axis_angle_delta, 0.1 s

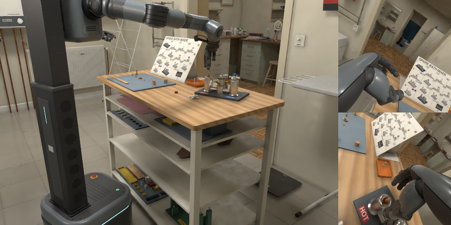R 516 -509 1009, -1 -1 -100, 82 58 -1, 57, tips 17 10 124, 27 83 125, 6 83 125, -13 40 65. L 588 358 1108, 19 -91 -38, -98 -21 0, 19, tips 17 -22 124, 26 -71 125, 6 -44 75, -13 -40 67. Base. Camera -808 -1313 1288, 73 60 -34, 63 -78 -1

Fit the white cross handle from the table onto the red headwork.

right position: -4.2 0.2 -0.2; rotation: 0.07 0.06 1.00 5.5; thumb: 0.0 0.0 0.0; index: 0.0 0.0 0.0; middle: 0.0 0.0 0.0; ring: 0.0 0.0 0.1
left position: 0.0 0.0 0.0; gripper: 1.9; thumb: 0.0 0.1 0.0; index: 0.0 -0.1 0.0; middle: 0.0 0.0 0.0; ring: 0.0 0.0 0.0
base: 0.0 0.0 0.0
